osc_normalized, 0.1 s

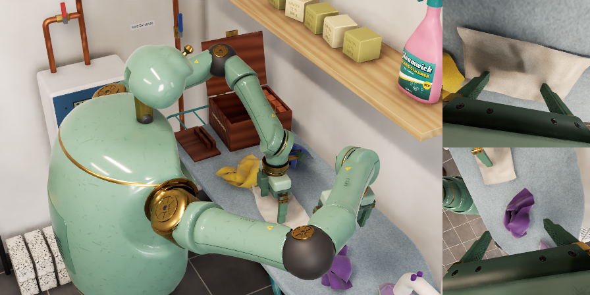R 450 -289 1020, 1 20 -98, 100 -9 -1, 110. L 423 -31 893, -1 0 -100, -10 -100 0, 107. Base. Camera -233 -1173 2016, 33 75 -58, 91 -41 -1

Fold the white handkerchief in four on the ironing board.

[0.006, -0.008, 0.004, 0.000, 0.000, 0.000, -1.00, -0.001, -0.009, 0.036, -0.017, -0.007, 0.000, -0.95, 0.000, 0.000, 0.000]
